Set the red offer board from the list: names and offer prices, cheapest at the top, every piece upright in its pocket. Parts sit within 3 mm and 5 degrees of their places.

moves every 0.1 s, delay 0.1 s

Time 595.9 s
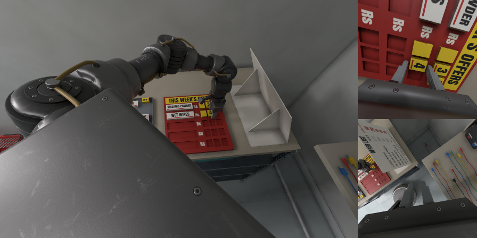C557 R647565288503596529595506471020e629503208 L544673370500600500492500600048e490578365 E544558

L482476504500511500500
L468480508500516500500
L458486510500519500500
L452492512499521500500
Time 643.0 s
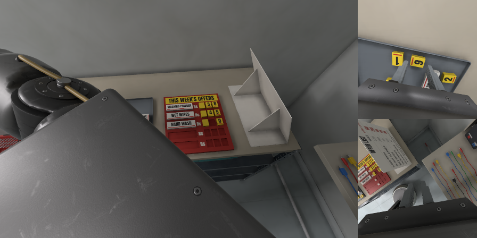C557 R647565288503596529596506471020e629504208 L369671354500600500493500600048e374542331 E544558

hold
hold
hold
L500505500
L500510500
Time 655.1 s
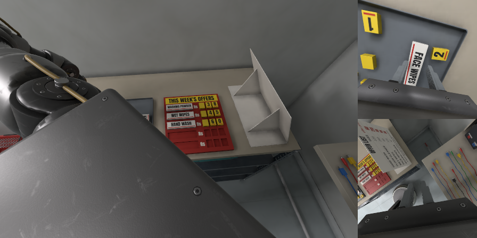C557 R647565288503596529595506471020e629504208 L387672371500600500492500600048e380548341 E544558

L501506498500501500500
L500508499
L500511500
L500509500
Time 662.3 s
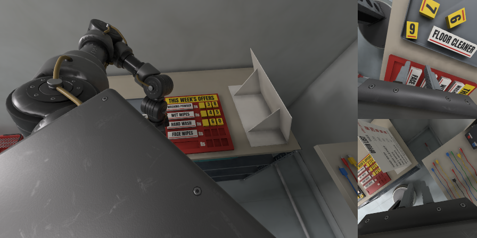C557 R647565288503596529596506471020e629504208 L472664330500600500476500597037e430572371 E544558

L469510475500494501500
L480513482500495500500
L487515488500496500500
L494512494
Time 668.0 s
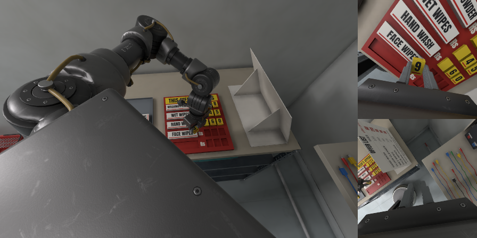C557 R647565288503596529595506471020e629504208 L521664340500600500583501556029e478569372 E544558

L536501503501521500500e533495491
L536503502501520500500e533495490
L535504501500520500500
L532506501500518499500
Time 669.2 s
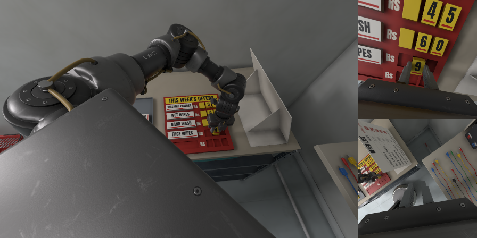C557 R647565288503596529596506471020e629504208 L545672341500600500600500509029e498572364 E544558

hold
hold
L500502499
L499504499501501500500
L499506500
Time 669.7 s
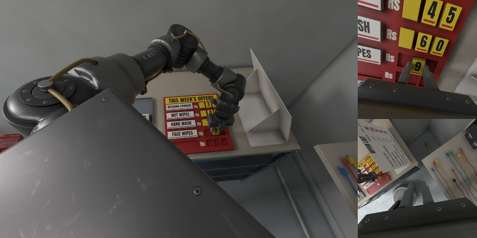C557 R647565288503596529596506471020e629504208 L545672340500600500600500509029e498572363 E544558

L500505500
L500505500
L500505500
L499504500
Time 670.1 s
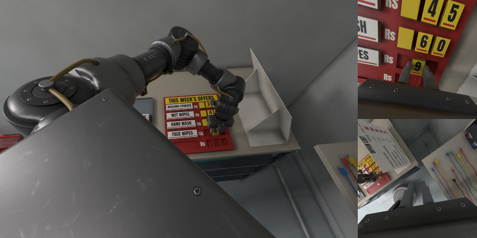C557 R647565288503596529595506471020e629504208 L545675341500600501600500508029e499574363 E544558

hold
hold
hold
L500500500500500500519
hold
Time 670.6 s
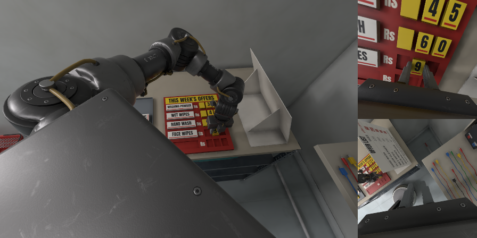C557 R647565288503596529596506471020e629504208 L545675341500600501600500508029e498574363 E544558

hold
hold
L500499500
L499490500
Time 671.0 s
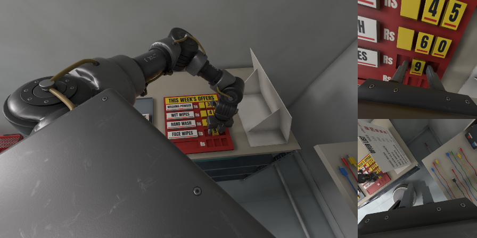C557 R647565288503596529595506471020e629504208 L545675341500600501600500508048e498574363 E544558

L496480500
L484475500
L469477499
L455483499499499500500
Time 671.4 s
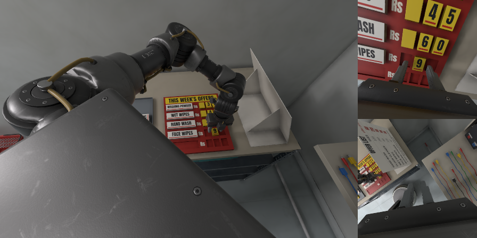C557 R647565288503596529595506471020e628504208 L541668341500600501600500508048e493569367 E544558

L447489499e458491517
L442495499e454495515
L441498498e452496513
L441500498500499501500
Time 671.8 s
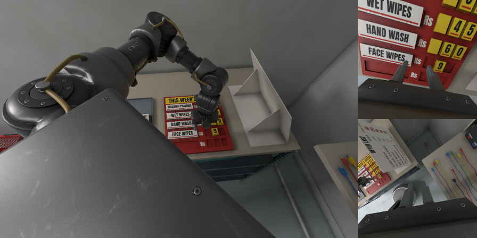C557 R647565288503596529596506471020e629504208 L520664340501600500600499509048e475566373 E544558

L442500498
L441500498
L441500498
L441500499500499500500
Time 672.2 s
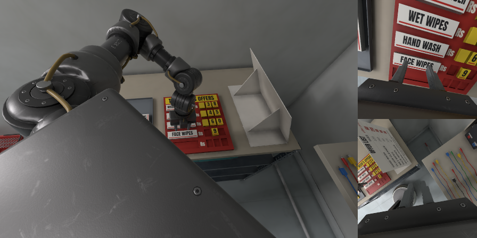C557 R647565288503596529596506471020e629504208 L494664340500600501600500510048e453566376 E544558

L441501499
L441500499
L442500498
L442500498500499500500
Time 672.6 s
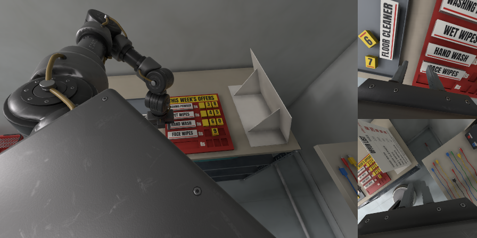C557 R647565288503596529596506471020e629504208 L470664340500600501599500511048e427565372 E544558

L442500498
L441500498
L441500499
L441500499500499500500
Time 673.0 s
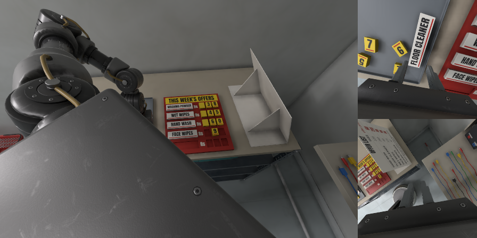C557 R647565288503596529596506471020e629504208 L447664339500600501599500511048e399559359 E544558

L442499499
L442499498e453474452
L442500498500499500500e458477453
L442501498
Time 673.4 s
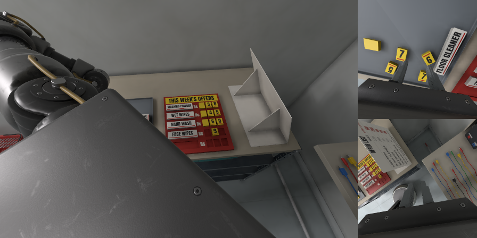C557 R647565288503596529595506471020e629504208 L427664339500600500599500512048e380549341 E544558

L442503498
L448505499
L455508499e487492476
L467512500
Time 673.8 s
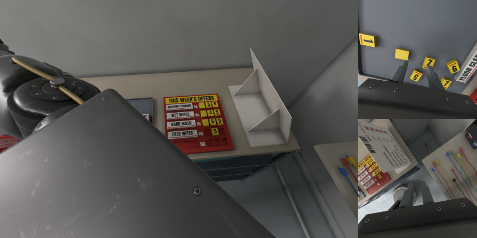C557 R647565288503596529596506471020e629504208 L405665339500600500599500513048e372543328 E544558

L478514500500499500500
L489512500
L496509500e506503511
L500505500
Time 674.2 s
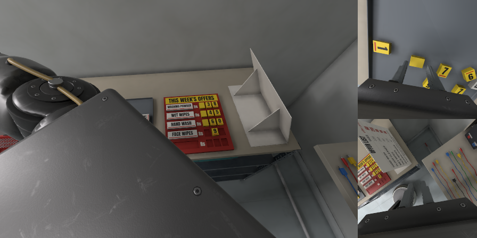C557 R647565288503596529596506471020e629504208 L397671339500600500599500514048e372544329 E544558

hold
hold
hold
hold
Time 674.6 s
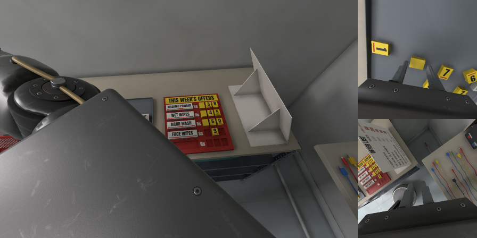C557 R647565288503596529595506471020e629504208 L397671338500600500599500514048e372544330 E544558

L500505500
L500510500e508505514
L501512501e510507517
L500512500e511506518
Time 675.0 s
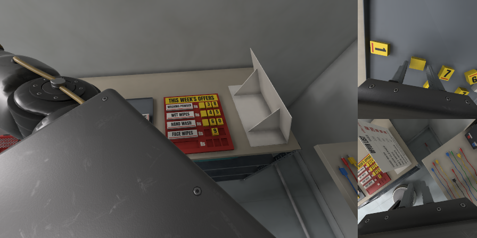C557 R647565288503596529596506471020e629504208 L397674338500600500599500514048e375546334 E544558

L500509500
L500505499
hold
hold
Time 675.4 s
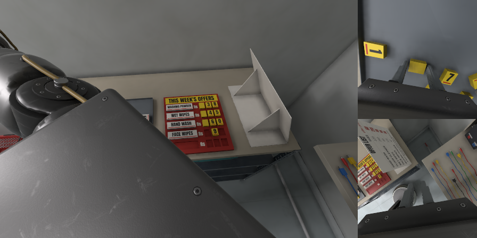C557 R647565288503596529596506471020e629504208 L397677338500600500599500514048e377547337 E544558

L500499500500500500484
hold
L500500500
hold
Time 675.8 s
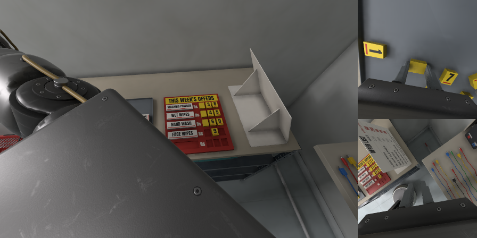C557 R647565288503596529595506471020e629504208 L397677338500600500599500514039e377547337 E544558

hold
L500500500500500500492
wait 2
L500489500e498490495
L502479500500502500500e495482491
L513472499500507501500
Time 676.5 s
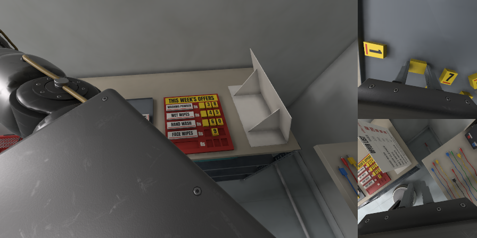C557 R647565288503596529595506471020e629504208 L397674338500600500599500514039e376544335 E544558

L528473500500512500500
L544479501500516500500
L554487501500519500500
L560495502500520500500
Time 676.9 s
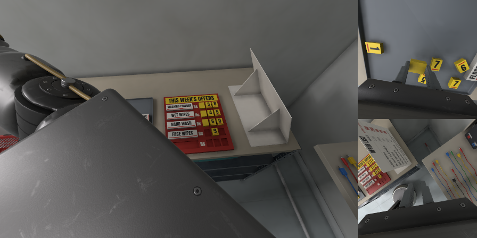C557 R647565288503596529595506471020e629504208 L410665339500600501600500496039e377542337 E544558

L561498502499520500500
L561500501499519500500
L560500501500519500500
L561500501500520500500
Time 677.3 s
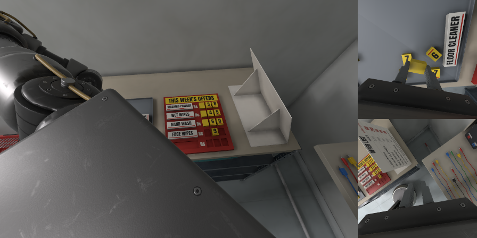C557 R647565288503596529596506471020e629504208 L434664339500600500595500469039e390554351 E544558

L560500501500520500500
L561500501500519500500e562529538
L561500501500519500500
L561499502500520500500
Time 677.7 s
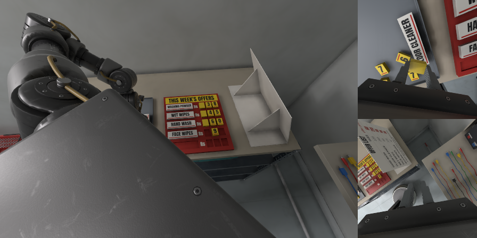C557 R647565288503596529595506471020e629504208 L461664339500600500582500442039e413566366 E544558

L560500501500520501500e573514526
L560500501501520501500e573510521
L561500501501520500500e572507514
L560500500500519500500e564505509
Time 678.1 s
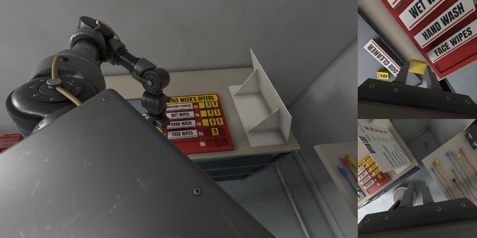C557 R647565288503596529595506471020e629504208 L482664339500600500565500424039e441571374 E544558

L560500501500519500500e562503504
L561499501500520499500e559501500
L560499501500520499500
L561500501500520499500
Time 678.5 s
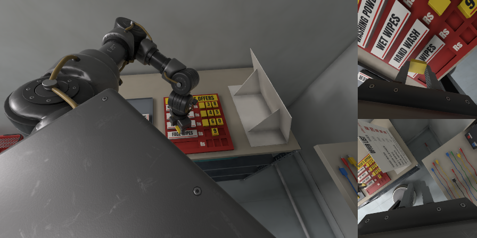C557 R647565288503596529595506471020e629504208 L506664340500600500542500409039e465571374 E544558

L558502501500519500500
L553505501500517500500
L546508501500515500500
L532513500500511499500
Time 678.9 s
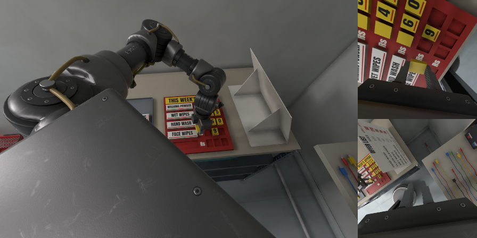C557 R647565288503596529595506471020e629504208 L528665340500600500518500402039e484572370 E544558

L518517500501508499500
L506515500
L502510500
L499505500
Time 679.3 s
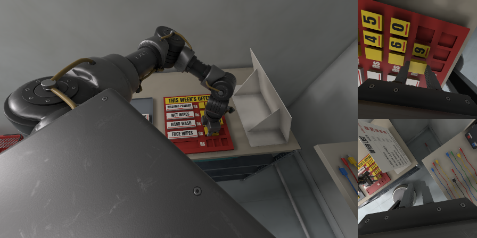C557 R647565288503596529595506471020e629504208 L536671340500600501508501400039e489576367 E544558

hold
hold
L500500500
hold
L500501500499500500500
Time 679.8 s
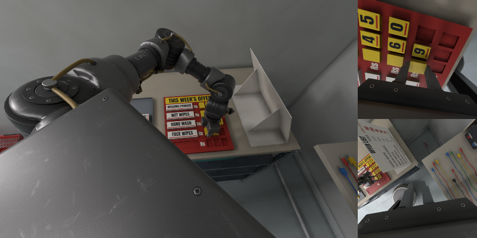C557 R647565288503596529595506471020e629504208 L535672340500600501509501400039e488576367 E544558

L499503500
L499505500
L500505500500500499500
L500505500
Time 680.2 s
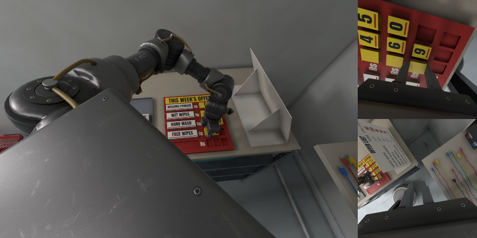C557 R647565288503596529595506471020e629504208 L535674340501600500509500400039e488577367 E544558

L500505500
L499505500
hold
L500501500
